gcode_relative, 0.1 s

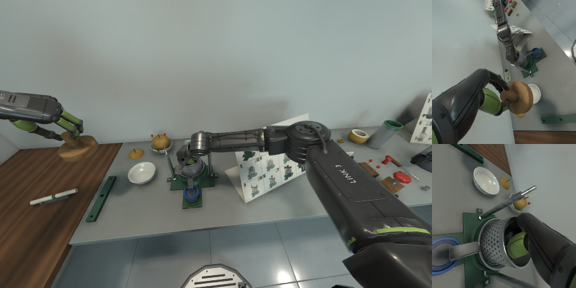R 529 78 108, 14 -15 -98, 62 78 -3, 10, tips 15 29 125, 15 62 126, 7 45 62, -10 43 56, -22 41 51. L 443 376 370, 31 8 -95, -27 96 0, 21, tips 15 -29 124, 24 -64 125, 6 -65 125, -10 -43 56, -22 -42 51. Base. Camera 106 -4 622, 73 -6 -68, -8 -100 0

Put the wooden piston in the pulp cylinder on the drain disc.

T1 G91 G1 X0.0 Y0.0 Z0.0 A0.0 B0.0 C0.0 S12.0
T1 M100 (middle) 0.0 -1.0 4.0
T1 M100 (ring) 0.0 -1.0 3.0
T1 M100 (little) -0.5 0.3 2.6
T2 G91 G1 X0.0 Y0.0 Z0.0 A0.0 B0.0 C0.0 S5.8
